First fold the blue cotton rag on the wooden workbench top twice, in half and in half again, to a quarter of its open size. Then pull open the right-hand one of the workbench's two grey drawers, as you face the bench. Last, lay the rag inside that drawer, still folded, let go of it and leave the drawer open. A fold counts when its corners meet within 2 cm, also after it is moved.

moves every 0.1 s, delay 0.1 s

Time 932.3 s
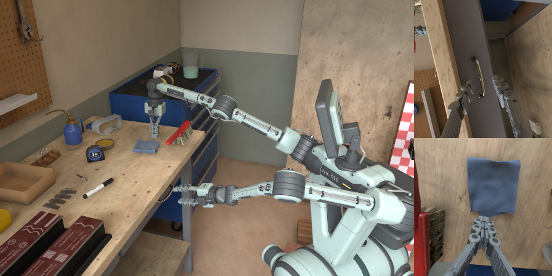C526 R436686630493599507404491527000e514636583 L470718553419533548532594490045e555648464

R499501502502496499500
R500500501
hold
hold
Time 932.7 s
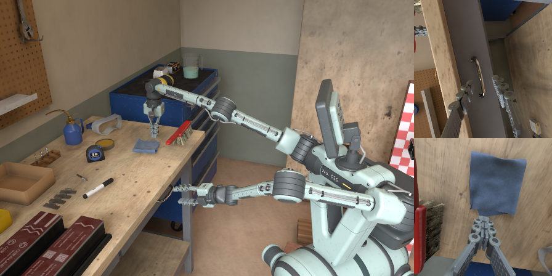C526 R436687631494599510403492521000e513638584 L470718553419533548532594490045e555648464

R499505501
R499508502
R499508502
R500506501
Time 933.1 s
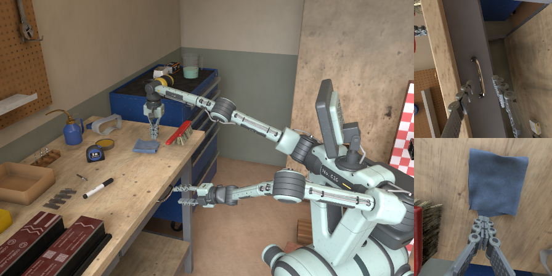C526 R435689631494599509403492522000e513639585 L470718553419533548532594490045e555648464

R500505500
R500504499
R503503497500501500500
R506502496500503500500
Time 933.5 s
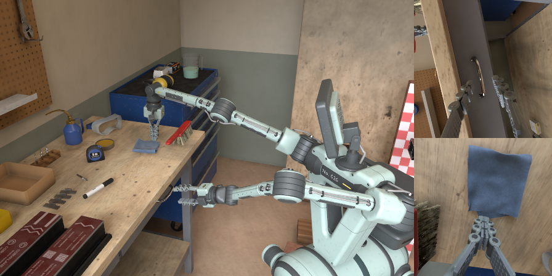C526 R436691631494599509403492522000e513639584 L470718553419533548532594490045e555648464

R507502495500505500500
R507502495500505500500
R508502495500505500500e503486490
R507502495500505499500
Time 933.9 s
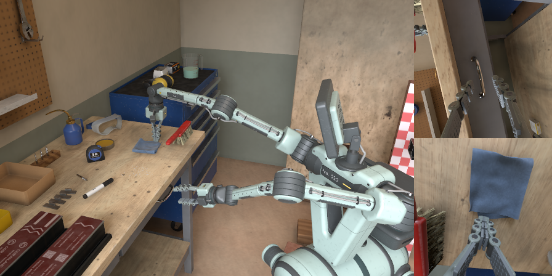C526 R438691629494599510404491528000e514633577 L470718553419533548532594490045e555648464

R507502494500505499500
R506502494500504500500 L499500500
R504502496
R502502499500501499500
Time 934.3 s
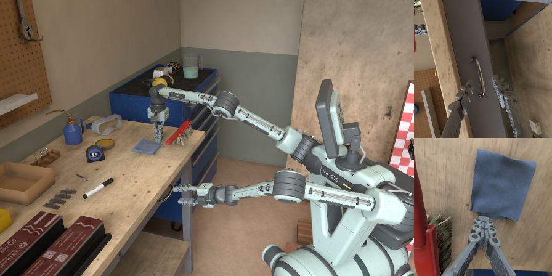C526 R441691626494599510406491534000e515628573 L470718553419533548532594490045e555648464

hold
hold
R503502497499503500500
R505502493499506499500
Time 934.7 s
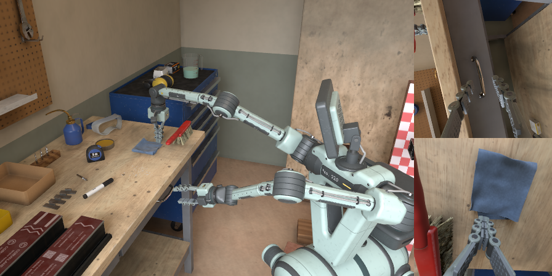C526 R441691626495599510407492535000e515628572 L470718553419533548532594490045e555648464

R505502491500506499500
R505502490500506499500
R505502490500506499500
R504502492500506499500
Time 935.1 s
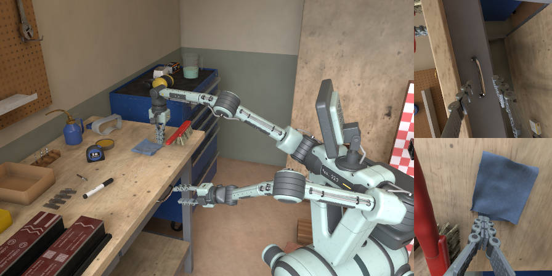C526 R444691622497599510410493544000e516626568 L470718553419533548532594490045e555648464

R502502495
hold
hold
R500500500
R500497500500500499521
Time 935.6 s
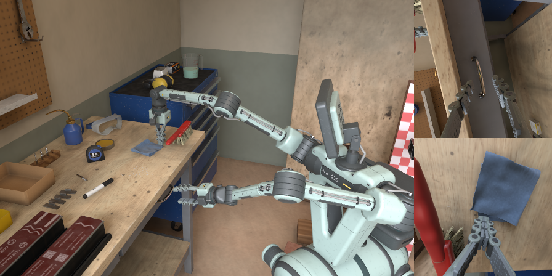C526 R445691620498599510412493547000e516626566 L470718553419533548532594490045e555648464

R500495500501499498500
R500493500503497496500
R497492500504495494500
R495493500505495493500
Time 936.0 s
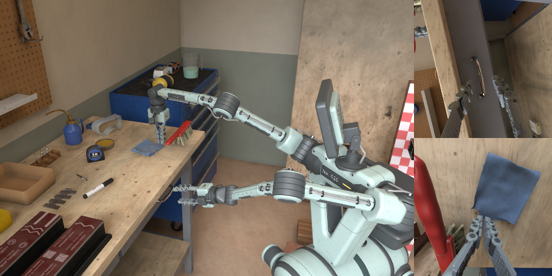C526 R444688620502599513410496544010e515627566 L470718553419533548532594490045e555648464

R495495500505496494500
R496497499503496496500
R498498500
hold
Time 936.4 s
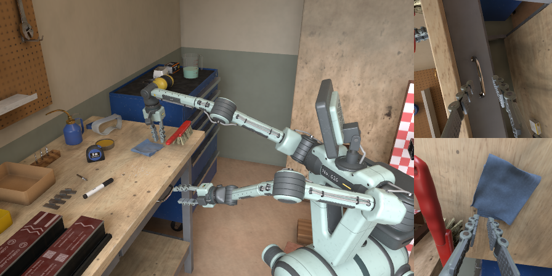C526 R443686620509598519408501538021e512633568 L470718553419533548532594490045e555648464

R500500500501500500500
hold
hold
R499505501
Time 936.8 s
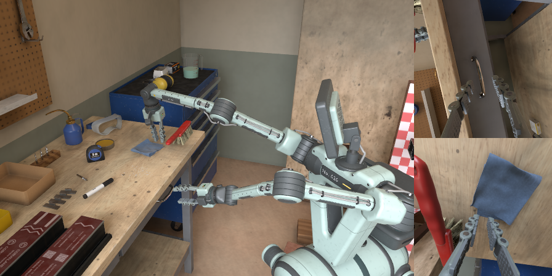C526 R443686620509598520408500538021e512633568 L470718553419533548532594490045e555648464

R499510502
R499511502
R500508501
R500505500
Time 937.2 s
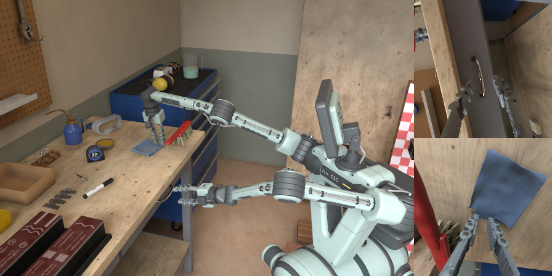C526 R442690621509598520408500538021e512634568 L470718553419533548532594490045e555648464

hold
hold
R500503500499500500490
R500503500499500500490
R500503500500500500490
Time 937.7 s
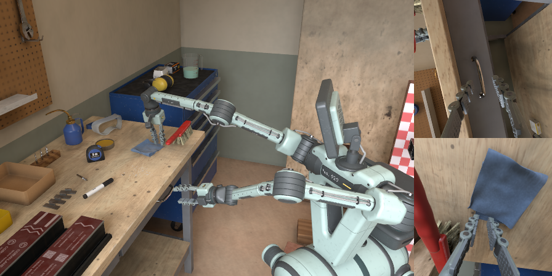C526 R442690621508598520408500538021e512634568 L470718553419533548532594490045e555648464

hold
hold
R500503500500500499493
R500502500500500499494
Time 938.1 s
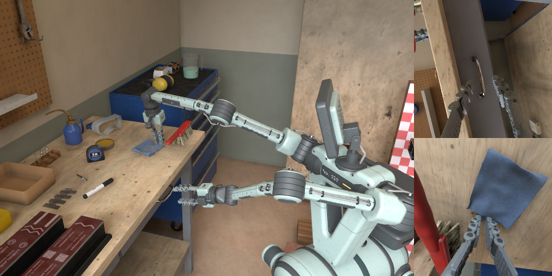C526 R442690621508598520407500538011e512634568 L470718553419533548532594490045e555648464

R500502501499500500494
R500502501499500500495
hold
hold
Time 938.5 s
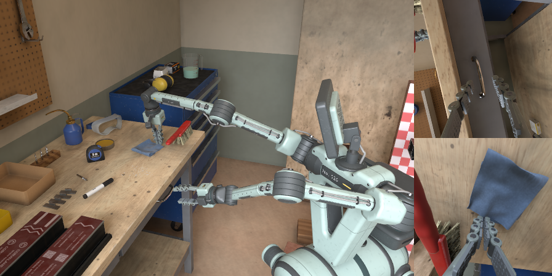C526 R442690621508598519407500538002e512634568 L470718553419533548532594490045e555648464

hold
hold
hold
hold
hold
hold
R500501500
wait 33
R500502500
hold
hold
hold
hold
hold
R500503500
R500500499502501499500
R499494498504502498500
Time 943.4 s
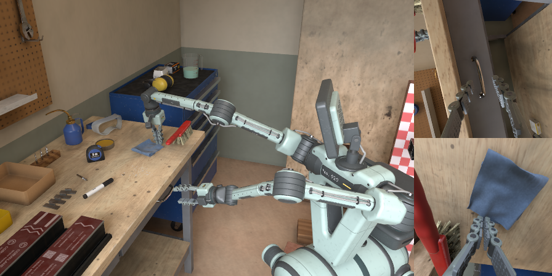C526 R442690621508598520408500538002e512634568 L470718553419533548532594490045e555648464

R497488496506502497500
R498484493508503497500
R498484490509504496500
R497485488509505495500
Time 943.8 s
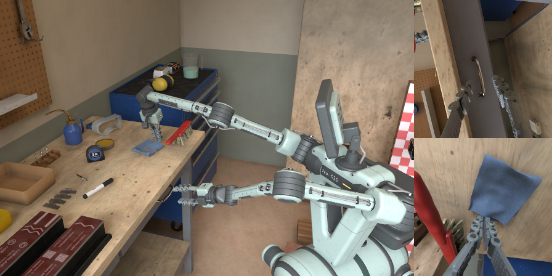C526 R441685618514595529409500542002e511636567 L470718553419533548532594490045e555648464

R497488490508504496500
R498492492506503497500
R500495494504502498500
R501499498
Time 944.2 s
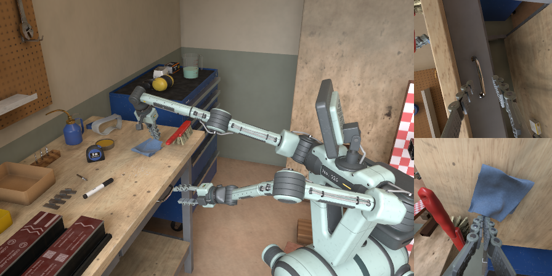C526 R440680614521590539412500547002e508644571 L470718553419533548532594490045e555648464

hold
hold
hold
hold
R498499495502501501500
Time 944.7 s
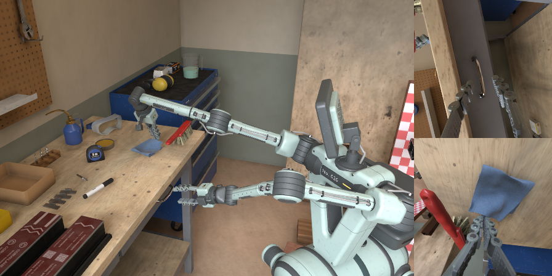C526 R440680614521590539412500547002e508644570 L470718553419533548532594490045e555648464

R497497490505501502500
R496498487507500503500
R496499487508501503500
R495501488507502503500
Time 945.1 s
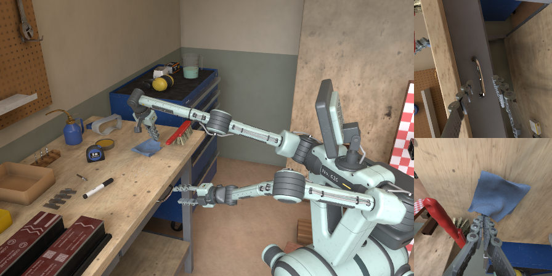C526 R439679610519588545412495548002e509641561 L470718553419533548532594490045e555648464

R495504490506501502500
R497503495
hold
hold
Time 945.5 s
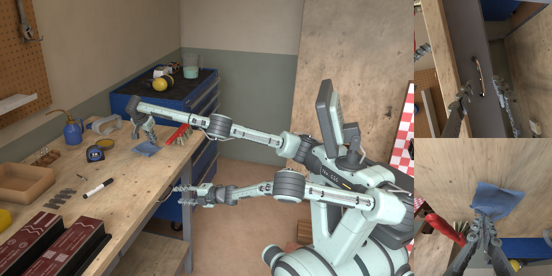C526 R438680606517584552413488548002e509642554 L470718553419533548532594490045e555648464

hold
R500500499
R501500502499500500500
R502502506496499501500
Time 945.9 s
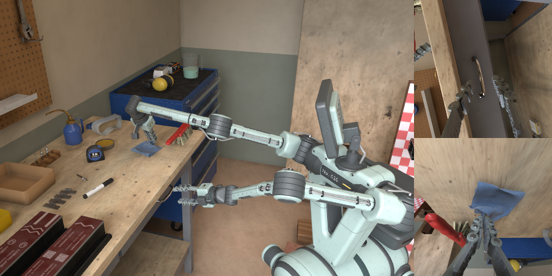C526 R438680606517584551413488548002e509642554 L470718553419533548532594490045e555648464

R504505511491497502500
R505507514488496503500
R506508516486496504500
R506509516486496503500
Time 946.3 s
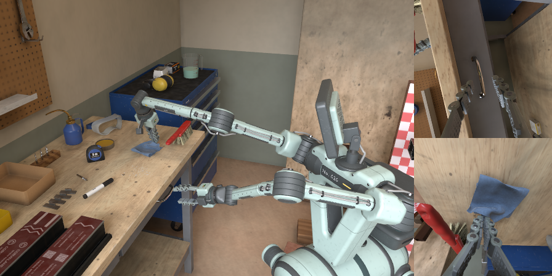C526 R439683611512591539412492546002e510637555 L470718553419533548532594490045e555648464

R505510514487496502500
R504510513487497502500
R504509511488498502500
R503508508491499501500
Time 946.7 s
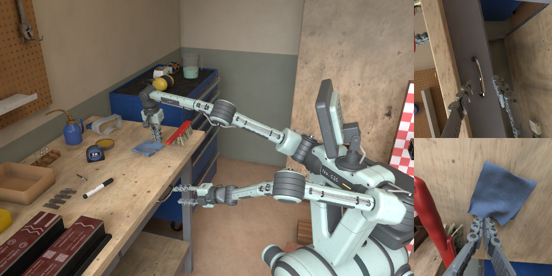C526 R442687617508598520409498542002e512633564 L470718553419533548532594490045e555648464

R501505505494499501500
hold
hold
hold
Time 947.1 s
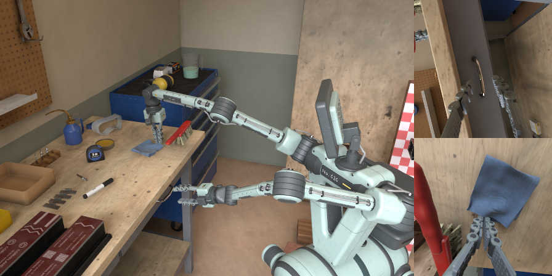C526 R442689619506599513409500541002e513633570 L470718553419533548532594490045e555648464

hold
R500496502501498499500
R499492504503496499500
R497493507504494499500
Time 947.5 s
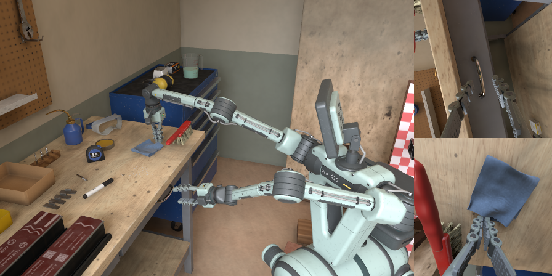C526 R442687620507599514408500539002e513633570 L470718553419533548532594490045e555648464

R496496508503493498500
R497502509503495498500
R497505507502496499500
R499507504501497500500
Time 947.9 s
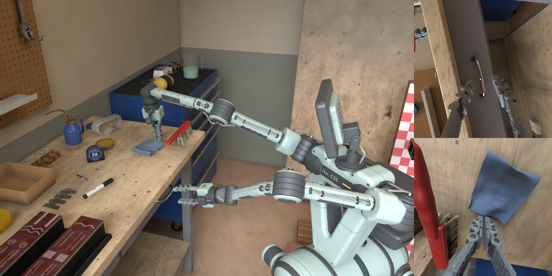C526 R441687623507598520405501531002e512635572 L470718553419533548532594490045e555648464

R500508502500499500519
hold
hold
R500500501
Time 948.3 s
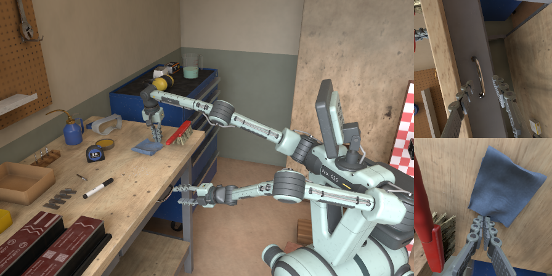C526 R440689624507598520405501530002e511636572 L470718553419533548532594490045e555648464

hold
R500500500
hold
hold
hold
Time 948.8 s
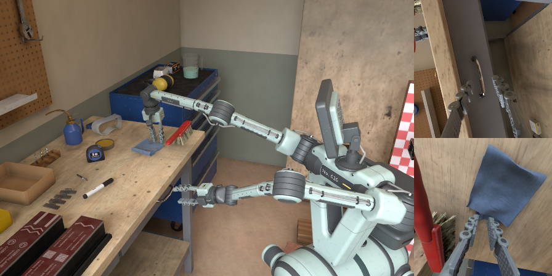C526 R441689624507598520405501530021e511636573 L470718553419533548532594490045e555648464

R500499500
R500498500501500500500
R500492502503498500500
R499486502505496499500
R494485501508494498500
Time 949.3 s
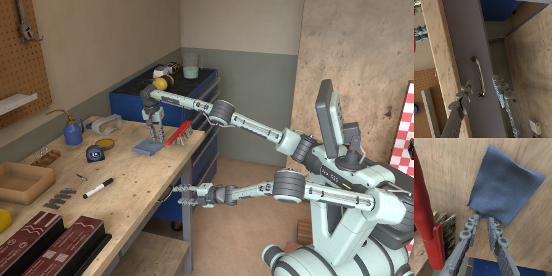C526 R440687624507597522404500529021e511636572 L470718553419533548532594490045e555648464

R490490501510493497500
R490496500508494498500
R493500500506496498500
R496500499503498499500
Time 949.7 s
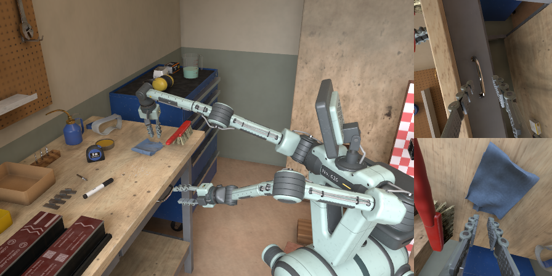C526 R437683625507594534402500520022e510639571 L470718553419533548533594490045e555648464

hold
hold
hold
R499503498499503501500
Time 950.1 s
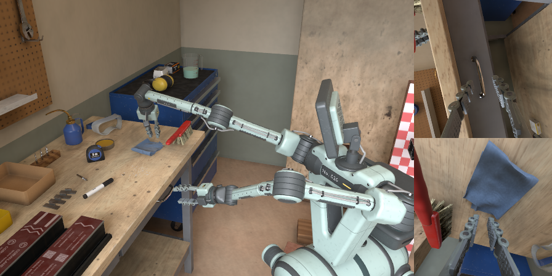C526 R436683625508593537402501518022e510640571 L470718553419533548532594490045e555648464

R497507495498506501500
R496510494498508500500
R499510495498508500500e499529533
R500509497e500512512
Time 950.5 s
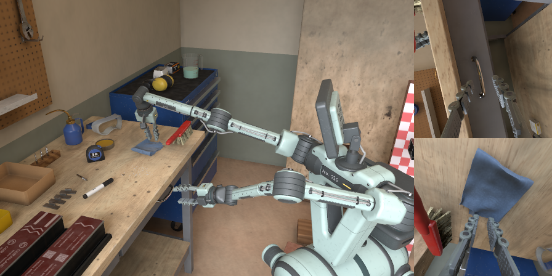C526 R435686622510593534404500527022e509646578 L470718553419533548532594490045e555648464

R500507498e498495491
R500507498e497491484
R500507500e499494486
R500504501500500500497e500498492
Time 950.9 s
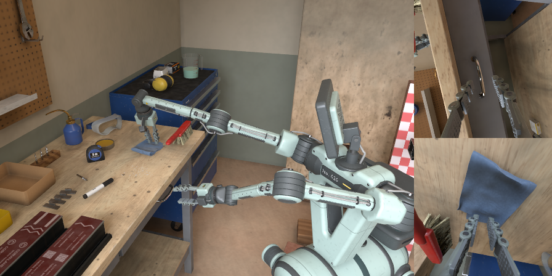C526 R435689622511594533404501530021e509647578 L470718553419533548532594490045e555648464

R500503500500501500496
R499503500500501500508
hold
hold
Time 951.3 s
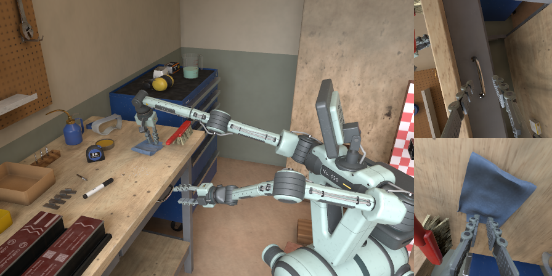C526 R435690622511594533405500530017e508647576 L470718553419533548532594490045e555648464

R500502500500500500491
R500503501500500500490
R500503501500500500490
R500503501499500499490
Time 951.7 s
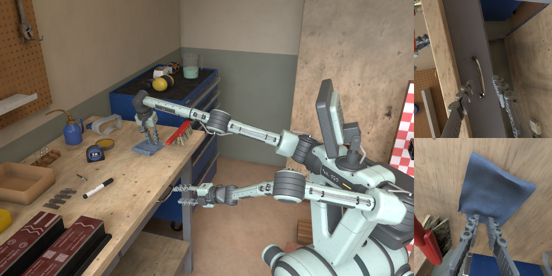C526 R435690622510594533405500530019e508647575 L470718553419533548532594490045e555648464

hold
R500503501500500500492
L500500500
R500502499500499500495
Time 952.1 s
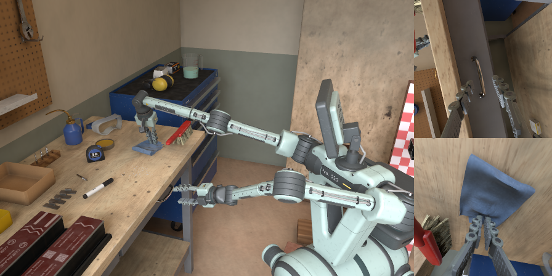C526 R435690622511594533405500530006e508647576 L470718553419533548532594490045e555648464

hold
R500501500
hold
hold
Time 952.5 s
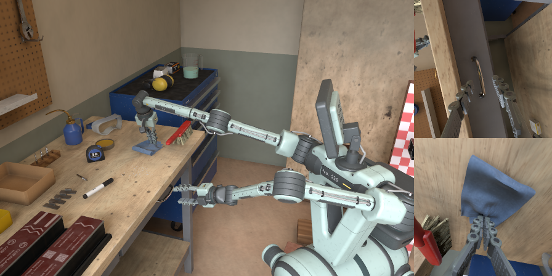C526 R435690622510594533404500530002e508646574 L470718553419533548532594490045e555648464

hold
hold
R500502500
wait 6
R499496499500501502500
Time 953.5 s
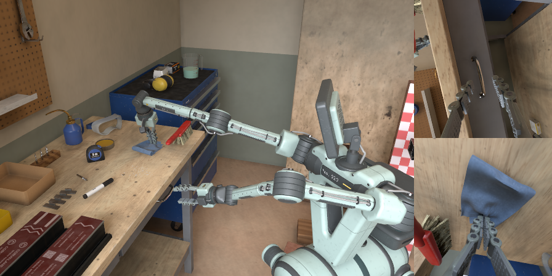C526 R435690622510594533404500530001e508646574 L470718553419533548532594490045e555648464

R498490497501502504500
R498484494502501505500
R498483493503501506500
R497483491505501507500
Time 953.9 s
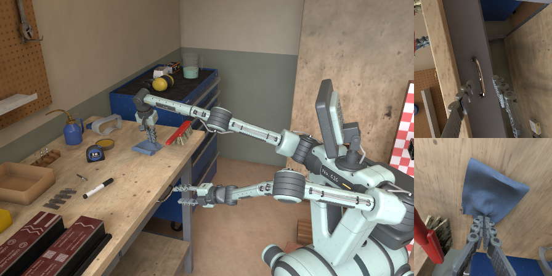C526 R435686620506594534405495531001e509641568 L470718553419533548532594490045e555648464

R496483490506502508500
R497486491505501507500
R498490494503501505500
hold
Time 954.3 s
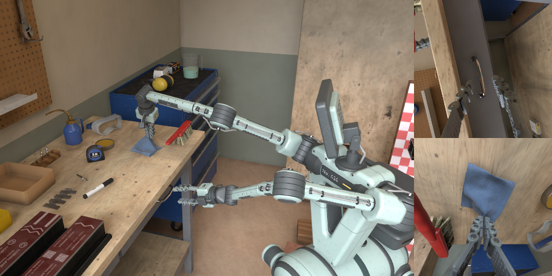C526 R433679616497591541407482532001e512633556 L470718553419533548532594490045e555648464

R499499499
hold
hold
hold
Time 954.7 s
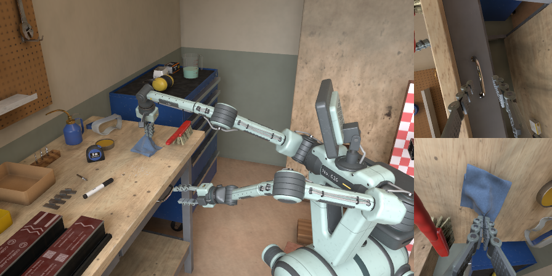C526 R433678616495591542408480533001e512632554 L470718553419533548532594490045e555648464

R497493494502498503500
R495485486503497506500
R492480478504497507500e510486477
R490481475504498507500
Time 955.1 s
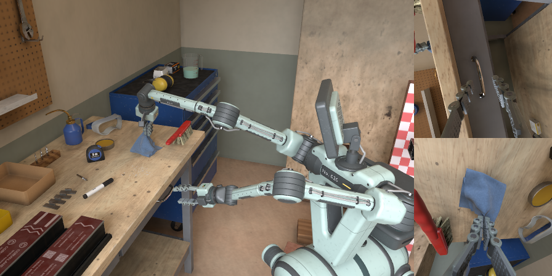C526 R431674611489589544408474529001e514629549 L470718553419533548532594490045e555648464

R488485472504499507500
R486490470503500506500
R485498469503500505500
R485505470503500504500
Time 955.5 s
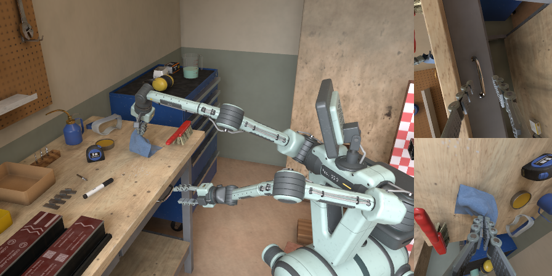C526 R426668599480585549411463526001e517627540 L470718553419533548532594490045e555648464

R485509470503500504500 L500500500
R486514472503501504500
R488518475502501502500
R489519478502501501500
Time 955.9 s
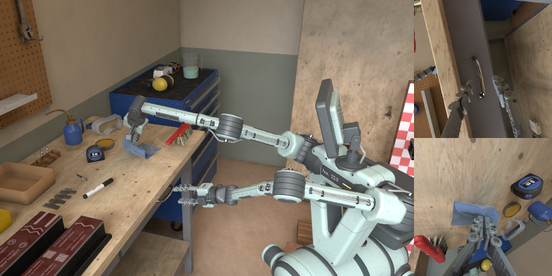C526 R420673586475581553413457525001e516633533 L470718553419533548532594490045e555648464

R490519481
R491520483501500500500
R492518486
R494515489501500500500
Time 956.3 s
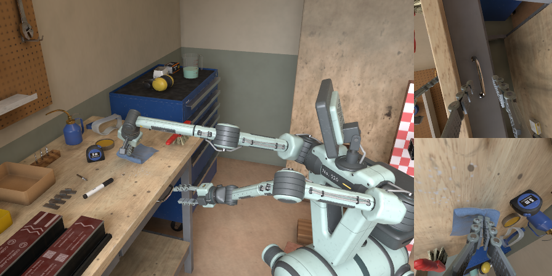C526 R415682578476580555414456525001e514641530 L470718553419533548532594490045e555648464

R496512491
R496511492
R498507496500501500500
hold
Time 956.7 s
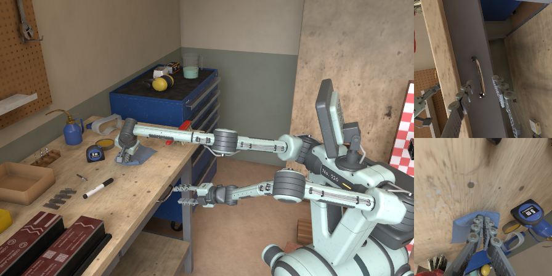C526 R413687574476579556414456525001e513645530 L470718553419533548532594490045e555648464

R500499500500500500500
hold
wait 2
R500499500500500500518
R500498500
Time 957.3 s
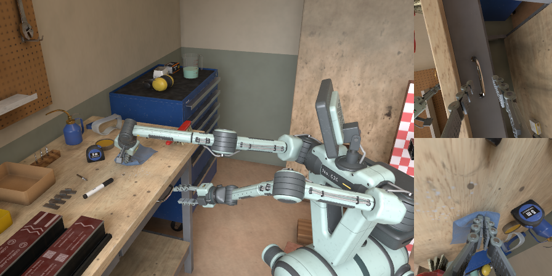C526 R413687574476579556414456525001e512646531 L470718553419533548532594490045e555648464

R500498500
R500498500
R499498500
R500496500
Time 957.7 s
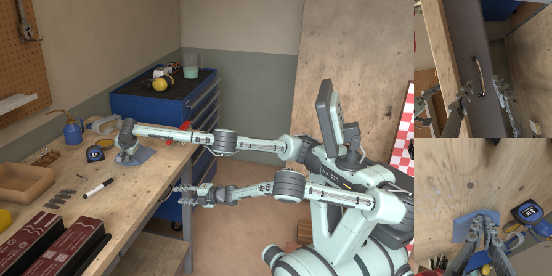C526 R413686574476579556414456525008e512646531 L470718553419533548532594490045e555648464

R502490498
R505483496500501500500
R506482497497505502500
R506487500494510505500
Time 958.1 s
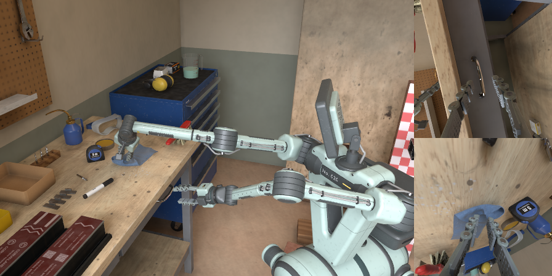C526 R414682573477579556414456526020e513644531 L470718553419533548532594490045e555648464

R506493504491516508500
R506496505488521510500
R506498505487523511500
R505500505486523511500
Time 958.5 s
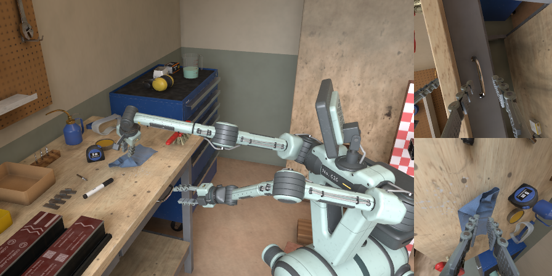C526 R417678574480584550428452550020e513640534 L470718553419533548532594490045e555648464

R505499505486522511500
R505499506487523511500
R505499505487523511500
R505499505487523511500
